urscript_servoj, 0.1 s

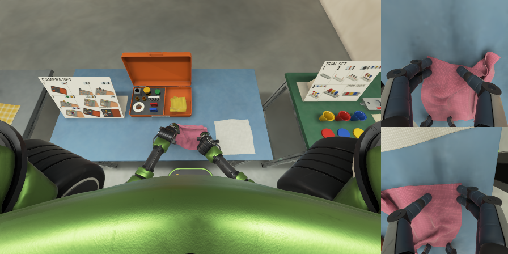R joints -38 -21 98 -33 -52 -122, 326 -85 17, -2 0 -100, -100 9 2, 48, tips 0 -34 145, 12 32 147, -12 31 147. L joints -22 -17 95 -5 -39 -171, 381 103 17, -1 0 -100, 96 -29 -1, 47, tips 0 33 145, 12 -32 146, -12 -32 146. Torso joints 823. Base. Head 0 69. Camera 86 0 953, 36 0 -93, 0 -100 0
servoj([-0.6688, -0.3615, 1.7171, -0.5794, -0.9116, -2.1250]) # right
rq_move(158) # right
set_thumb([0.000, -0.034, 0.145]) # right
set_index([0.012, 0.032, 0.147]) # right
set_middle([-0.012, 0.031, 0.147]) # right
servoj([-0.3921, -0.2966, 1.6664, -0.0958, -0.6831, -2.9876]) # left
rq_move(159) # left
set_thumb([0.000, 0.033, 0.145]) # left
set_index([0.012, -0.032, 0.146]) # left
set_middle([-0.012, -0.032, 0.146]) # left
set_torso([0.823])
set_base([0.000, 0.000, 0.0000])
set_head([0.0004, 1.1986])

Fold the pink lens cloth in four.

servoj([-0.6651, -0.3585, 1.7094, -0.5721, -0.9098, -2.1318]) # right
rq_move(201) # right
set_thumb([0.000, -0.020, 0.142]) # right
set_index([0.012, 0.022, 0.145]) # right
set_middle([-0.012, 0.020, 0.145]) # right
servoj([-0.3967, -0.2943, 1.6593, -0.1181, -0.6807, -2.9532]) # left
rq_move(204) # left
set_thumb([0.000, 0.019, 0.142]) # left
set_index([0.012, -0.021, 0.144]) # left
set_middle([-0.012, -0.021, 0.144]) # left
set_base([0.000, 0.000, -0.0003])
set_head([0.0001, 1.1968])
